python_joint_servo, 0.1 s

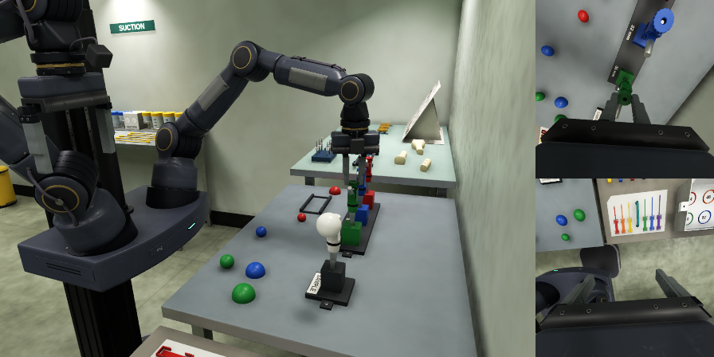R joints -32 -20 -22 101 -27 100 7, 271 -330 1159, 0 0 -100, 0 -100 0, 110. L joints -11 48 -4 58 -17 77 -59, 608 169 987, 0 0 -100, 94 33 0, 24. Torso joints 500. Base. Camera 769 -735 1294, -38 87 -31, 92 39 -4
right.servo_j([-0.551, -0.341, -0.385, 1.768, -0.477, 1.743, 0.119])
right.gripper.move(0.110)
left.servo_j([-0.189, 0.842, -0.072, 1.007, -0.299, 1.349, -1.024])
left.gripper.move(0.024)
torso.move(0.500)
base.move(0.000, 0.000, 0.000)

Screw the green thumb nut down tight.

left.servo_j([-0.143, 0.843, 0.026, 1.007, -0.379, 1.366, -1.483])
left.gripper.move(0.000)
